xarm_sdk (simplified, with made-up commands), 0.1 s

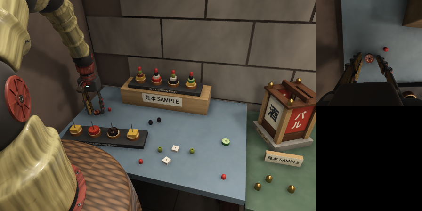R 654 368 25, 1 1 -100, 20 -98 -1, 51. Base. Camera -76 -282 685, 75 32 -58, 36 -93 -5
arm.set_servo_cartesian([654.0, 368.4, 24.8, -179.5, -0.4, 11.5])
arm.set_gripper_position(326)
base.move(0.0, 0.0, 0.0)

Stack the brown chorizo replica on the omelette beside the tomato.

arm.set_servo_cartesian([654.1, 368.2, 21.9, -179.5, -0.5, 11.6])
arm.set_gripper_position(171)
base.move(0.2, 0.0, 0.0)
